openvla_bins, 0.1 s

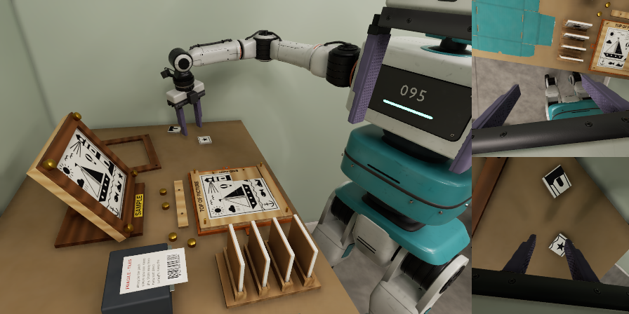R -164 -109 1036, 3 75 66, 69 -50 53, 59. L 213 -29 353, -5 84 53, -52 -48 71, 128. Base. Camera 1391, 5 -84 -53

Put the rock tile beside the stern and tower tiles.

116 120 140 131 137 139 118 128 128 128 128 128 128 255 128 128 128
